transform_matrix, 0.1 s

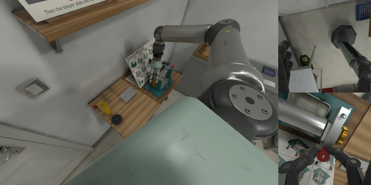R 505 -486 174, -1 -1 -100, -68 73 0, 12, tips 0 -21 145, 23 102 130, 0 9 147, -23 104 128. L 292 469 577, 0 -2 -100, 0 -100 2, 126, tips 0 76 145, 23 -74 147, 0 -74 147, -23 -74 147. Base. Head -36 56. Camera 107 -43 767, 45 -32 -83, -59 -81 0
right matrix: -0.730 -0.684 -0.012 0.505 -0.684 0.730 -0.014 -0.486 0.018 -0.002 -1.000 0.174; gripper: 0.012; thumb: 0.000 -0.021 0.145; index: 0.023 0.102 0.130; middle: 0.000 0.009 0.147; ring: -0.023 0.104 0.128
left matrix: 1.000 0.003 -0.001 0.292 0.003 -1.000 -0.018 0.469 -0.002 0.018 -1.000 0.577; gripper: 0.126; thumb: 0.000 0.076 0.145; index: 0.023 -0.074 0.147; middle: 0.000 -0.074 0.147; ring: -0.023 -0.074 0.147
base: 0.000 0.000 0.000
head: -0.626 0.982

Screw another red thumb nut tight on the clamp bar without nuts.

right matrix: -0.955 -0.296 0.000 0.514 -0.296 0.955 -0.001 -0.481 0.000 -0.001 -1.000 0.174; gripper: 0.000; thumb: 0.000 -0.017 0.145; index: 0.023 0.103 0.129; middle: 0.000 0.005 0.147; ring: -0.023 0.103 0.128
left matrix: 1.000 0.003 -0.003 0.293 0.003 -1.000 -0.016 0.468 -0.003 0.016 -1.000 0.578
base: 0.000 0.000 0.001
head: -0.623 0.981
